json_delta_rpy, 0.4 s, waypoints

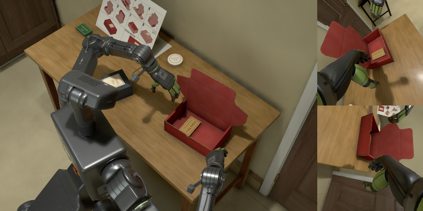R 437 -268 109, 60 -14 -79, 24 97 1, 50, tips 15 14 124, 21 79 125, 4 79 125, -12 80 122, -27 82 109. L 407 121 170, 3 8 -100, -54 84 5, 81, tips 15 1 125, 21 -94 126, 4 -94 125, -13 -95 122, -28 -95 107. Base. Camera -154 -780 1497, 31 52 -80, 85 -52 -1

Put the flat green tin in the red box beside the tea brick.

{"right": {"position": {"x": -0.4, "y": 0.4, "z": 0.2}, "thumb": {"thumb_x": 0.4, "thumb_y": 0.1, "thumb_z": -0.4}, "index": {"index_x": -0.1, "index_y": -0.7, "index_z": -0.2}, "middle": {"middle_x": 0.1, "middle_y": -0.5, "middle_z": -0.3}, "ring": {"ring_x": 0.0, "ring_y": -0.5, "ring_z": -0.5}, "little": {"little_x": -0.1, "little_y": 0.1, "little_z": 0.0}}, "left": {"position": {"x": -40.5, "y": 140.1, "z": 3.4}, "rotation": {"roll": 4.1, "pitch": -2.7, "yaw": 12.9}, "thumb": {"thumb_x": 0.2, "thumb_y": 0.8, "thumb_z": -0.1}, "index": {"index_x": -0.5, "index_y": -0.7, "index_z": -0.2}, "middle": {"middle_x": 0.1, "middle_y": -0.2, "middle_z": 0.0}, "ring": {"ring_x": 0.1, "ring_y": -0.7, "ring_z": 0.2}, "little": {"little_x": 0.1, "little_y": 0.0, "little_z": 0.4}}, "base": {"forward": 0.0, "left": -0.1, "turn_left": 0.0}}
